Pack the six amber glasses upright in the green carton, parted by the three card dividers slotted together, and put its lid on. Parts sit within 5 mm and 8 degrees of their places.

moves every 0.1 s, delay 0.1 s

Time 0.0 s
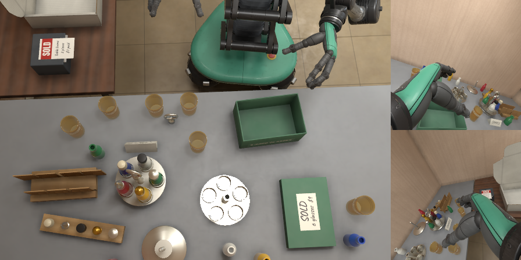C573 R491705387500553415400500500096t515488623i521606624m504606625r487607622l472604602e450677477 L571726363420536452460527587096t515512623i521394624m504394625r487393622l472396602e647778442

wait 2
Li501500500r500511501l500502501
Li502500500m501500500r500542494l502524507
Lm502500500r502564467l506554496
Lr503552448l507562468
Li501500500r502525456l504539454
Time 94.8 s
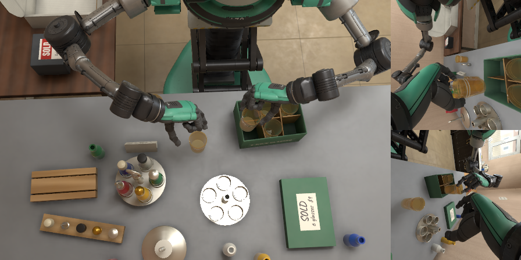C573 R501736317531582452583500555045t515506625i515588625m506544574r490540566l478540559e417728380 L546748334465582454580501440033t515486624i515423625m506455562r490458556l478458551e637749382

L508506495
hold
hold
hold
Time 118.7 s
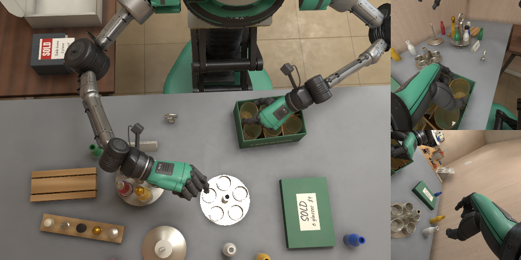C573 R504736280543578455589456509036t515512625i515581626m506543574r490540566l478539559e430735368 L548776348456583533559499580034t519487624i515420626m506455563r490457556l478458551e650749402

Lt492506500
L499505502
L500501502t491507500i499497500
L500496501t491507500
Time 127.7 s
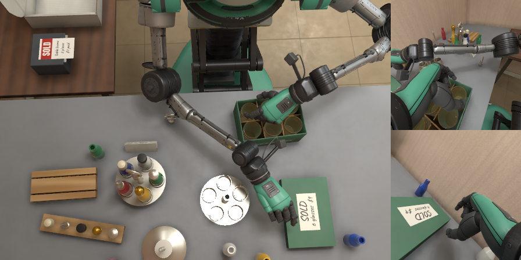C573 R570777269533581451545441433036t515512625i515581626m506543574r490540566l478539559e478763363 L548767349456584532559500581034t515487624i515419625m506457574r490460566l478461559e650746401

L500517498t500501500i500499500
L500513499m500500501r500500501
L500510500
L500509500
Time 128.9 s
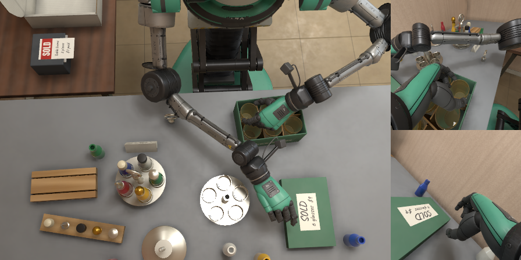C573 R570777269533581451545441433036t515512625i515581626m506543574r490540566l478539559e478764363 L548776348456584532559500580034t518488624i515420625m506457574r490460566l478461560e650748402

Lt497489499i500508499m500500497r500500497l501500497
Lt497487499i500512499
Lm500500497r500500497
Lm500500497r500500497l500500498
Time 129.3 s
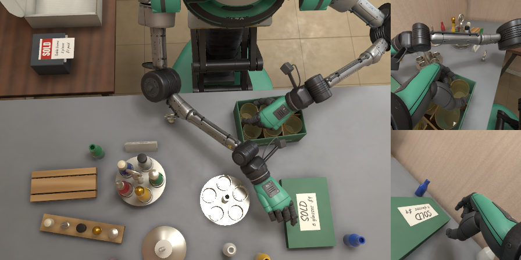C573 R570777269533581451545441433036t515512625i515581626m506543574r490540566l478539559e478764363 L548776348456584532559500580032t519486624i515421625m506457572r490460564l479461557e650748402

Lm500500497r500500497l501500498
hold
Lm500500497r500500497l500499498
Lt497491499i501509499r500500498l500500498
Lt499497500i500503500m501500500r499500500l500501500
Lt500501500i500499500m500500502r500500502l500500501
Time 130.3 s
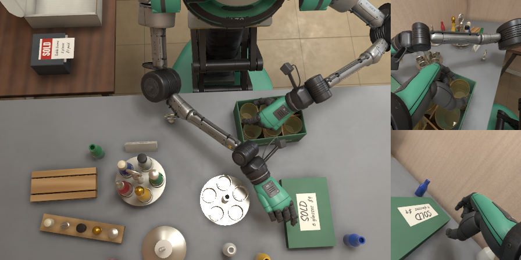C573 R570777269533581451545441433036t515512625i515581626m506543574r490540566l478539559e478764363 L548776348456584532559500580035t520488624i515420625m506456569r491460561l479460556e650748402

Li499497500
hold
Lt497502500
Li499497500
L500502501t497503500
L500498501i499496500
L500493501t497503500
L500484501500499500500
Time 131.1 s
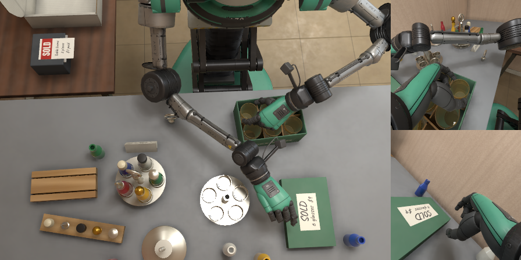C573 R570777269533581451545441433036t515512625i515581626m506543574r490540566l478539559e478764363 L548775348457584532559500580039t518490624i514416625m506456569r491460561l479460556e650748402

L501477501501497500500t500499500i500501500
L504470503502492499500t502499500
L507466505503487498500t500503500i501498500m500500503r500500502l500500502
L509463504504483498500t498509500i500491500m500500504
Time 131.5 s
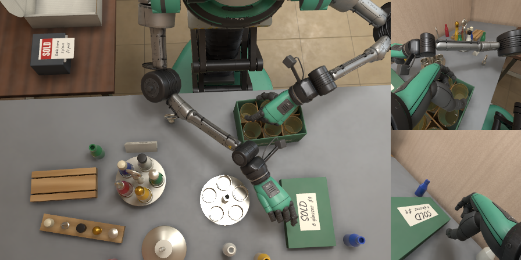C573 R570777269533581451545441433036t515512625i515581626m506543574r490540566l478539559e478764363 L549764349455584530550497586038t518490624i514417625m506457569r491460562l479460556e652743402

L511463502504482498500t497514500i500486500m500500504r499499503l500501502
L513463499505481498500t498517500i500486500r500500502l500500502
L515464496505481498500t499515498i501486498r500500502
L517467492505482498500m500500501
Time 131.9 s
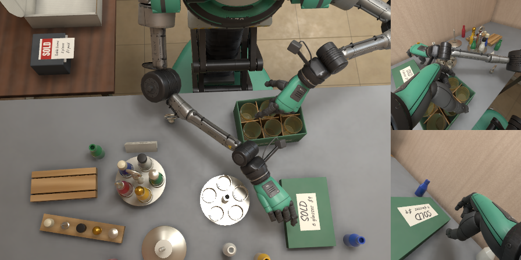C573 R570777269533581451545441433036t515512625i515581626m506543574r490540566l478539559e478764363 L554749348450584522526490596066t515509624i515398625m506457573r490460565l478461559e654736402

L519470488505482497500t500504499
L521475483505482497500
L523479480505482497500
L524485476505482497500
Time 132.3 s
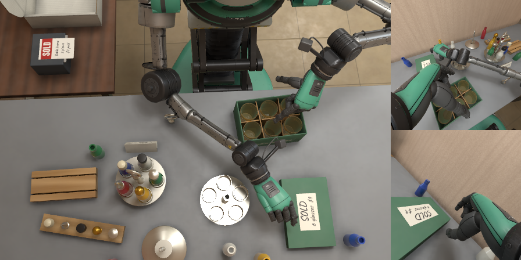C573 R570777269533581451545441433036t515512625i515581626m506543574r490540566l478539559e478764363 L563739341449585514499483599071t515513623i515397625m506457574r490460565l478461559e654732398

L523490474504482497500
L523496472504481497500
L522499470504481498500
L521503470504481498500
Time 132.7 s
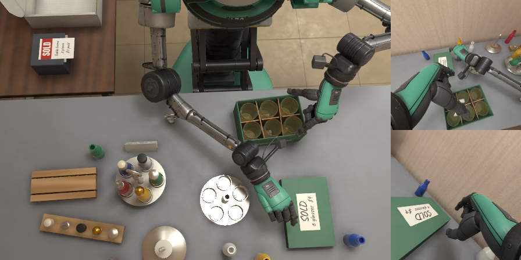C573 R570777269533581451545441433036t515512625i515581626m506543574r490540566l478539559e478764363 L573736330449586506473478594070t515513623i515397625m506457574r490460565l478461559e652731394

L520507470505482497500
L519510470505482497500
L518512469504481497500e492499487
L518515469504481497500
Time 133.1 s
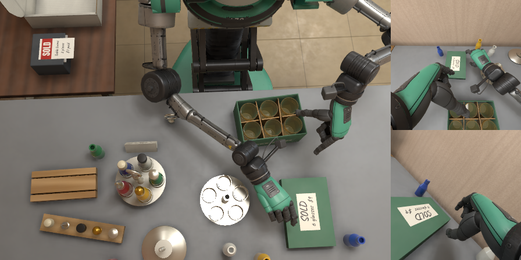C573 R570777269533581451545441433036t515512625i515581626m506543574r490540566l478539559e478764363 L581740317451587499449473582070t515513623i515397625m506457574r490460565l478461559e649731388

L517517470504481497500
L515519471504481497500
L513520471504481497500
L512522472504481497500
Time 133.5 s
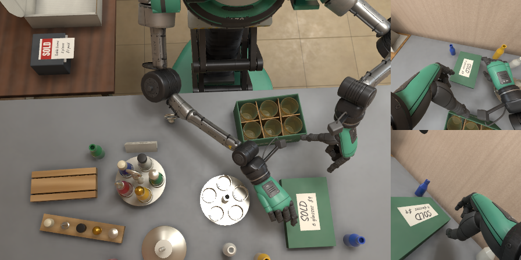C573 R570777269533581451545441433036t515512625i515581626m506543574r490540566l478539559e478764363 L588748304456590492428471564070t515513623i515397625m506457574r490460565l478461559e644732382

L512523472504482497500
L511525473504482497500
L510526474504481497500
L508528475504481497500
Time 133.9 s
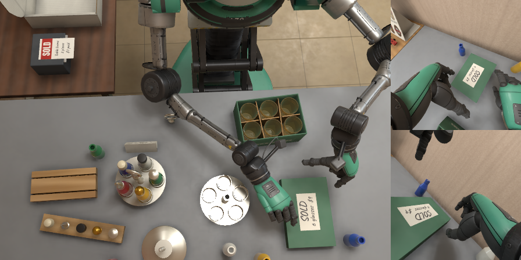C573 R570777269533581451545441433036t515512625i515581626m506543574r490540566l478539559e478764363 L593758293463592487414471541070t515513623i515397625m506457574r490460565l478461559e637734375

L507528475504481497500
L506530476505481497500
L505530477505481497500
L504530479504482497500
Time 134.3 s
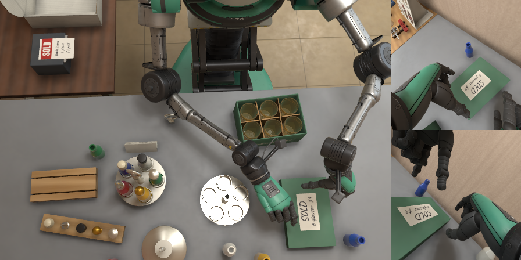C573 R570777269533581451545441433036t515512625i515581626m506543574r490540566l478539559e478764363 L597770283470594484405472514070t515513623i515397625m506457574r490460565l478461559e626736367

L503528481503484497500e472499485
L502522486502488498500
L501514490501491498500
L500508496501495499500
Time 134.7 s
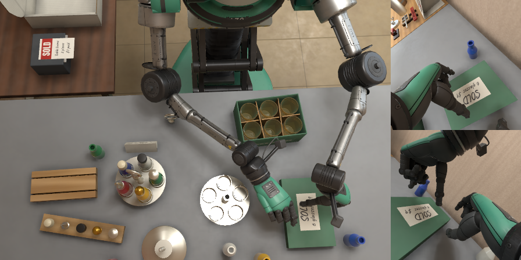C573 R570777269533581451545441433036t515512625i515581626m506543574r490540566l478539559e478763363 L598779276476596483403475496070t515513623i515397625m506457574r490460565l478461559e616736362

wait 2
L500499500
hold
R500501500 L500500500
R501506497 L501504498
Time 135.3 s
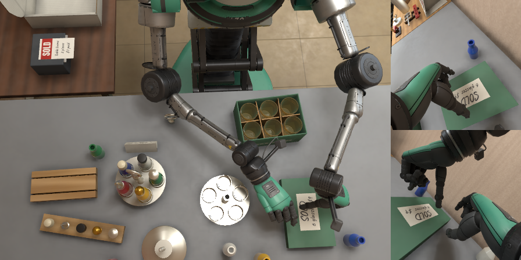C573 R570777269533581451545441433036t515512625i515581626m506543574r490540566l478539559e478763363 L598780276477596483403475494070t515513623i515397625m506457574r490460565l478461559e615736362

R504511494 L503510496
R505517492501500501500 L504515495
R505520493 L504517496
R504520496 L502518497
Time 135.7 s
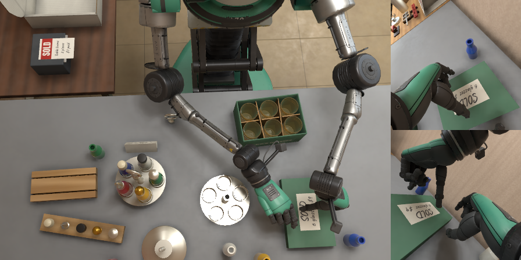C573 R572782267532581452545442432036t515512625i515581626m506543574r490540566l478539559e482763363 L599784274477596483403475494070t515513623i515397625m506457574r490460565l478461559e613737361

R504518499 L499517499
R505512500 L496512500
R506506500 L495507500
R508501501 L494503500
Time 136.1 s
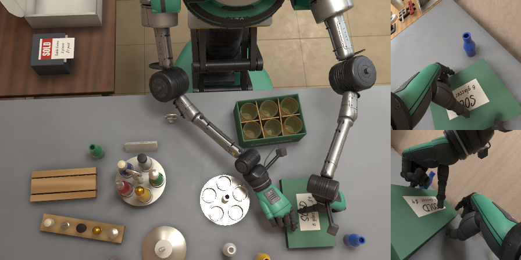C573 R573789266532581452545442432036t515512625i515581626m506543574r490540566l478539559e485764364 L599790274477596483403475494070t515513623i515397625m506457574r490460565l478461559e612739361

R507499501 L495501500
L496500500i500497499
Rt502501500 Li500497499
hold
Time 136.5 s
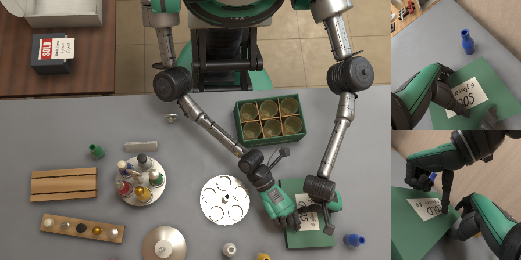C573 R575789266532581452545442432036t513511625i515581626m506543574r490540566l478539559e487764364 L597791274477596483403476494072t515513623i515394624m506457574r490460565l478461559e611740361

Rt503502500
hold
R500498500 L500498501i500502501
R500490500t503502500 L500490501
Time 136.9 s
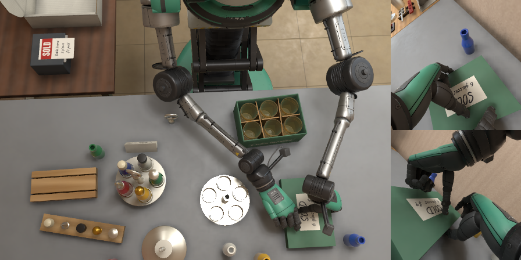C573 R576789266532581452545442432036t514511625i515581626m506543574r490540566l478539559e487764364 L597791274477596483403476494073t515513623i515392623m506457574r490460565l478461559e611740361

R500480500t503502499 L500481500
R501471501 L500470500i499503501
R501466501t502502500 L500465501
R500463500t502503500 L500463500i500504501
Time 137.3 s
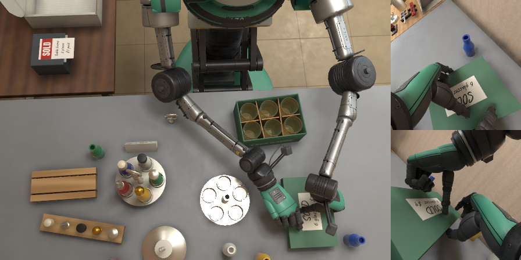C573 R576780266532581451545442432036t515512624i515581626m506543574r490540566l478539559e485761362 L597782274477596483403475494073t515513623i515392623m506457574r490460565l478461559e612736361

R500463500e495486490 L499464500i500504502e501482496
R500463500e495485490 L499463500e501481496
R500464501 L500464501i500503501e500482497
R500469501 L500470501500500500500
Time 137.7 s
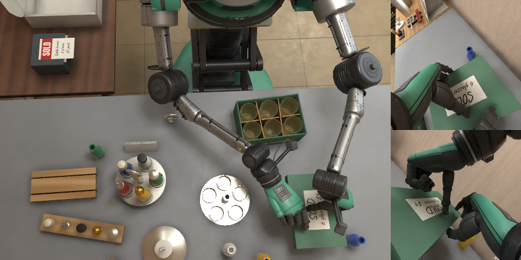C573 R576766266532581452545442432034t515513624i515581626m506543574r490540566l478539559e484755358 L597767274477596483403476494072t515513623i515394623m506457574r490460565l478461559e612729359

R500477500 L499477500
R501488500 L499488500i500503501
R501496500
hold
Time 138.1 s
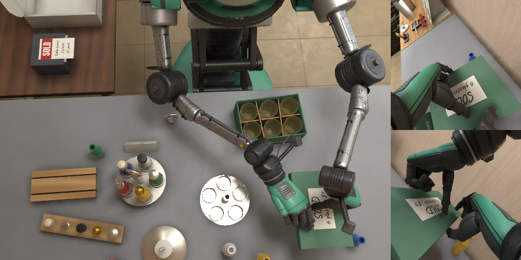C573 R576758266532581452545442432034t515513624i515581626m506543574r490540566l478539559e484753357 L597760274477596483403476494072t515513623i515394623m506457574r490460565l478461559e612726359

Rt503501501
hold
Li500504501
hold
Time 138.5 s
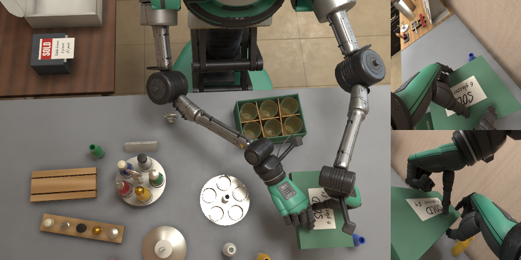C573 R576758266532581452545442432036t515511625i515581626m506543574r490540566l478539559e484753357 L597760274477596483403476494072t515513623i515394623m506457574r490460565l478461559e612726359

B491500500
Rt503503500 Li501505501 B476500500
Li501506502 B460500500
Li501507502 B449499499
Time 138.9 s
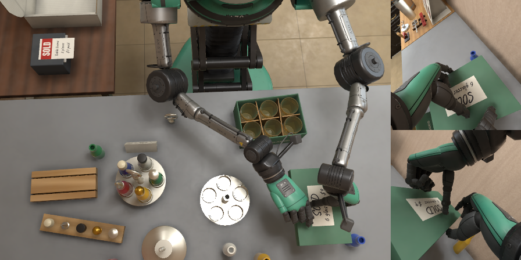C573 R575759273532582452545442432035t515512625i515581626m506543574r490540566l478539559e483753365 L597761280477596483403476494071t515513623i516395623m506457574r490460565l478461559e611726367

R500494506 Li500508502 B446499499
Li500510503 B450500499
Li500510503 B463500500
Li500511503 B480500500
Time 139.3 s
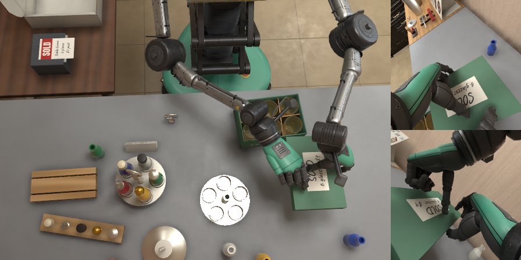C573 R573757295532581451545442433036t514512625i515581626m506543574r490540566l478539559e481753385 L595759303477596482403476494070t515513623i516398625m506457574r490460565l478461559e610726387

Rt504503500 Li500511502
Rt505504499 Li499510502
hold
hold
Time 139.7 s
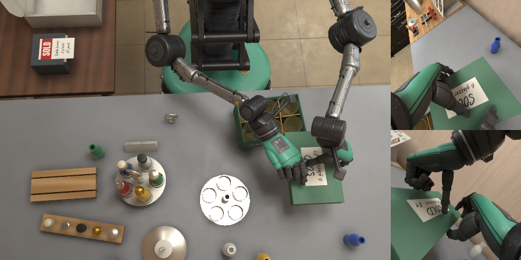C573 R573758294532582452545442432036t513512624i515581626m506543574r490540566l478539559e481753386 L595761302477596483403476494069t515512623i515400625m506457574r490460565l478461559e610726388

Rt506504500
hold
Rt507505500
hold
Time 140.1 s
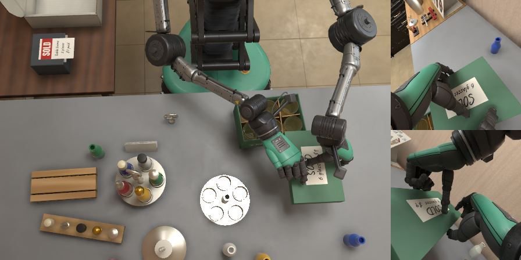C573 R573758296532581451545442432036t513512624i515581626m506543574r490540566l478539559e481753386 L595760303477596483403476494069t515512623i515400625m506457574r490460565l478461559e610726388

hold
Rt507505501
Li501509502
hold
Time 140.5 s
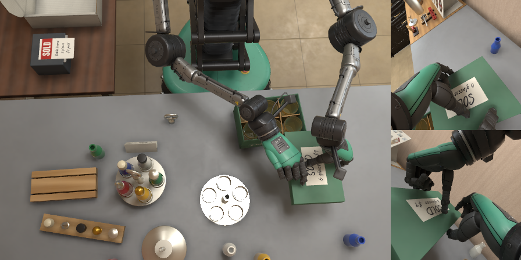C573 R573758295532581451545442432035t514512624i515581626m506543574r490540566l478539559e481753386 L595760303477596483403476494069t515512623i515400625m506457574r490460565l478461559e610726388

Rt508505500
Li500509502
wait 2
R500494504 L497494502500503500500
R499490507500501499500 L496490503500507500500
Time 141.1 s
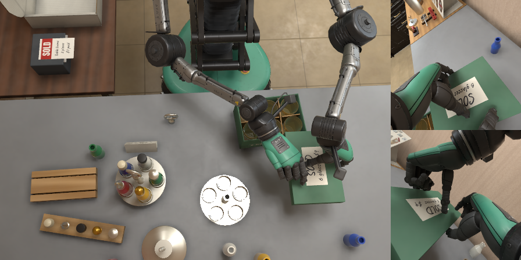C573 R573757296532581451545442432035t515512625i515581626m506543574r490540566l478539559e481753386 L595759303477596483403476495069t515512623i515399625m506457574r490460565l478461559e610726388

R498489510 L495489504499513500500
R498492513500502499500 L494492504499517501500
R498495514500502500500 L494495504500520501500
R498497515500503500500t506505500 L494496504500521500500
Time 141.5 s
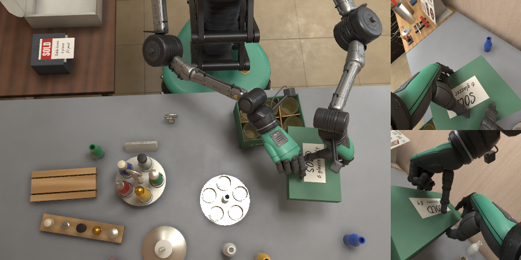C573 R571754300531581451544442431035t516512625i515581626m506543574r490540566l478539559e479755387 L594756305474596488404476515069t515512623i515400625m506457574r490460565l478461559e615726390

R497497515 L494497505500521500500
R497498516500502499500 L493498506499521500500
R497499517500502499500 L492499507499521501500
R497500518500503499500 L492499507500521501500
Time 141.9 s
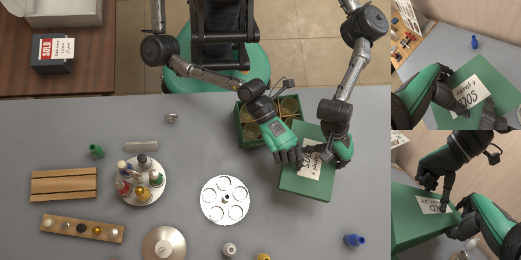C573 R569753306530581450542442430036t516511625i515581626m506543574r490540566l478539559e476758389 L592756307472596495412477542069t515512623i515400625m506457574r490460565l478461559e620728393

R496500518t505507500 L492499508500520500500e513501507
R496500518500502500500t504507499 L491500509500520500500e513501508
R496501519500502500500 L491501510500521500500i501509502
R496501520500502500500 L491501510500521501500
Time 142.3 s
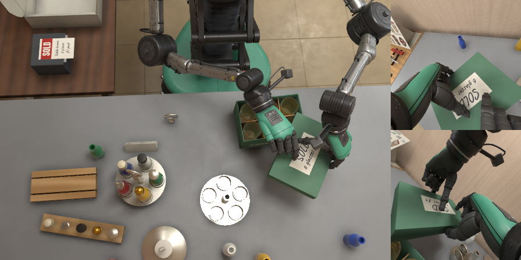C573 R567754314528581449540442429036t516511624i515581626m506543574r490540566l478539559e474762392 L589756310472596503427477564069t515512623i515400625m506457574r490460565l478461559e625729396

R496502520500502499500 L491502511500521501500
R496502520500503499500t503507500e494508506 L491501511500521500500
R496503520t502507500 L490502512500521500500
R496503521500502500500 L490502513500521500500
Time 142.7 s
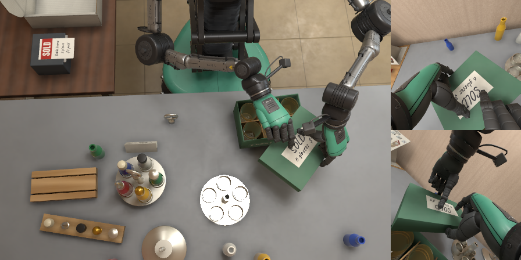C573 R565754322527581448538441428035t517512624i515581626m506543574r490540566l478539559e471766395 L586757315474596511448477582069t515512623i515400625m506457574r490460565l478461559e629730399

R496503522500502500500 L489503514500521501500
R496502522500502500500t502507500 L489502514500521500500
R496503522500502500500t501507500 L489503514500521500500
R496503523500502500500 L489503515500521500500i502508502e508501507
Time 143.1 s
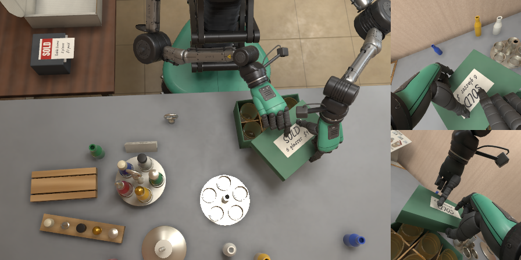C573 R563756331526581448536442427035t517512624i515581626m506543574r490540566l478539559e469769398 L582758320479596518473477593069t515512623i515401625m506457574r490460565l478461559e632732401

R496503523500502500500 L489503516500521501500
R497503524500502500500t500507500 L489502516500521500500
R497503524500502500500 L489502517500521500500i501507501
R497503524500502500500 L489503517500521500500
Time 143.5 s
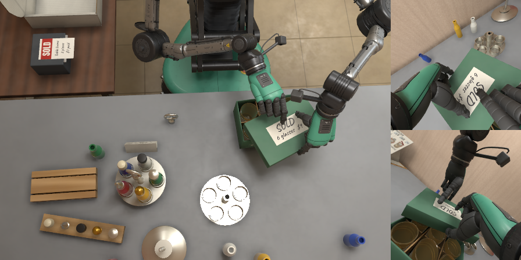C573 R562757341525581447534442426035t516512625i515581626m506543574r490540566l478539559e468773402 L578759326485596523500477597068t515512623i516401626m506457574r490460565l478461559e634733404

R497502524500502500500e497505507 L488502518500521500500i501506501
R497502525500502500500 L488501518500521500500
R496501525499502500500t500507500 L488501519500521500500
R497502524 L489502519500520500500
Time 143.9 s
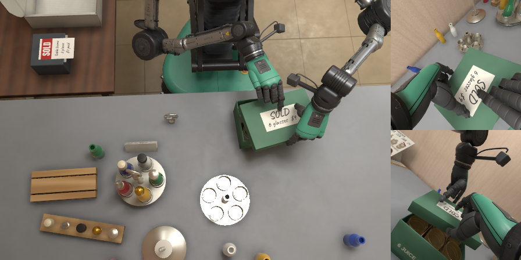C573 R561757351524581447533441426034t516513625i515581626m506543574r490540566l478539559e467776405 L574760333492596526528477593068t515512623i515402625m506457574r490460565l478461559e635734405

R498501519500502500500t499506499 L491501515500516500500i501506502
R499501513 L493500511501512500500
R499500506t498505499 L496500507i502507501
L498500503501503500500
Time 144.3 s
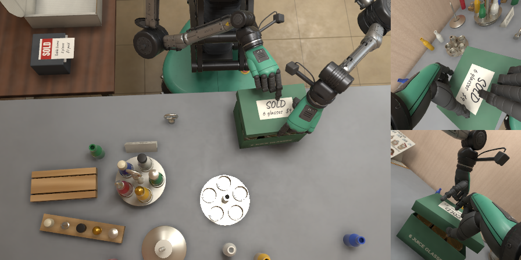C573 R560758358524581447531442425034t516514624i515581626m506543574r490540566l478539559e467777408 L571760337496596527543477587068t515512623i515402626m506457574r490460565l478461559e636735406

R499500499t498504500 Li502505501
Li501505501
hold
hold
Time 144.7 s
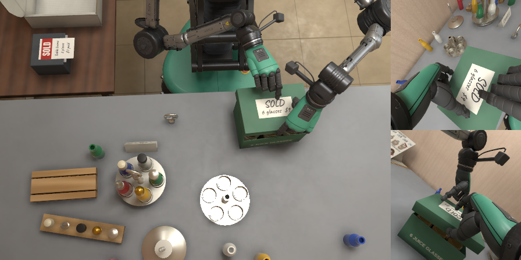C573 R560758358524581447531442425035t515513624i515581626m506543574r490540566l478539559e467777408 L571760337496596528543477587068t515512623i516402626m506457574r490460565l478461559e635735406

hold
hold
Li501506501
hold
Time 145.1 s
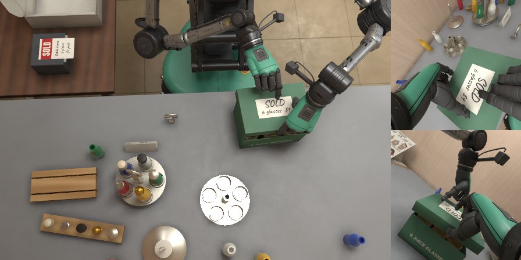C573 R560758358524581447531442425035t515512624i515581626m506543574r490540566l478539559e467777408 L571760337496596528544477587068t515512623i515403626m506457574r490460565l478461559e635735406

hold
hold
hold
hold
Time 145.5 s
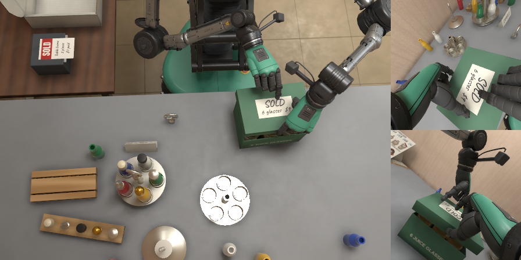C573 R560758358524581447531442425035t515512624i515581626m506543574r490540566l478539559e467777408 L571760337496596528543477587067t515512623i515403626m506457574r490460565l478461559e635735406

Rt499505500
hold
hold
Rt500505499
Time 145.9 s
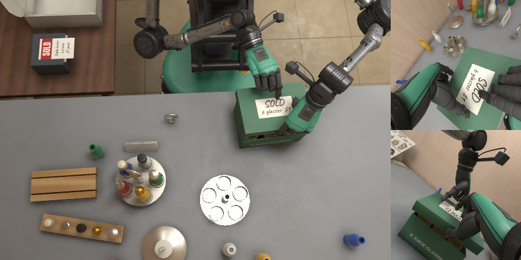C573 R560758358524581447531442425035t515512625i515581626m506543574r490540566l478539559e467777408 L571760337496596528543477587067t515512623i515403626m506457574r490460565l478461559e635735406

hold
Li502505501
hold
hold
hold
